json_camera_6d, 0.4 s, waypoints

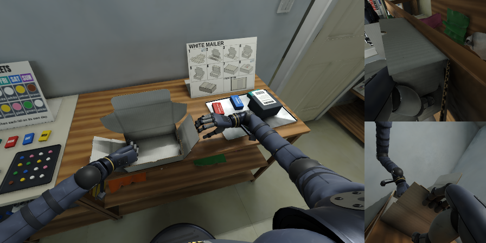R 85 54 676, -80 52 31, -55 -42 -72, 56, tips 15 12 124, 21 81 125, 4 85 125, -13 82 122, -27 83 110. L -232 118 683, -22 -34 92, -98 4 -21, 0, tips 16 -38 125, 22 -52 126, 4 -49 123, -12 -45 120, -27 -48 109. Base. Head -14 50. Camera 635, 0 -64 -77
{"right": {"position": [0.085, 0.054, 0.676], "rotation": [0.242, 0.746, -0.620, -0.553, -0.419, -0.720], "gripper": 0.056, "thumb": [0.015, 0.012, 0.124], "index": [0.021, 0.081, 0.125], "middle": [0.004, 0.085, 0.125], "ring": [-0.013, 0.082, 0.122], "little": [-0.027, 0.083, 0.110]}, "left": {"position": [-0.232, 0.118, 0.683], "rotation": [-0.033, 0.941, 0.338, -0.976, 0.043, -0.214], "gripper": 0.000, "thumb": [0.016, -0.038, 0.125], "index": [0.022, -0.052, 0.126], "middle": [0.004, -0.049, 0.123], "ring": [-0.012, -0.045, 0.120], "little": [-0.027, -0.048, 0.109]}, "base": [0.000, 0.000, 0.000], "head": [-0.246, 0.873]}

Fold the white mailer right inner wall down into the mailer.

{"right": {"position": [0.088, 0.055, 0.679], "rotation": [0.242, 0.745, -0.622, -0.555, -0.419, -0.719], "gripper": 0.055, "thumb": [0.015, 0.012, 0.124], "index": [0.021, 0.081, 0.125], "middle": [0.004, 0.082, 0.125], "ring": [-0.013, 0.081, 0.122], "little": [-0.027, 0.083, 0.110]}, "left": {"position": [-0.232, 0.121, 0.686], "rotation": [-0.037, 0.940, 0.338, -0.977, 0.036, -0.208], "gripper": 0.000, "thumb": [0.020, -0.072, 0.108], "index": [0.019, -0.032, 0.117], "middle": [0.005, -0.046, 0.121], "ring": [-0.012, -0.043, 0.119], "little": [-0.027, -0.048, 0.109]}, "base": [0.000, 0.000, 0.000], "head": [-0.245, 0.873]}
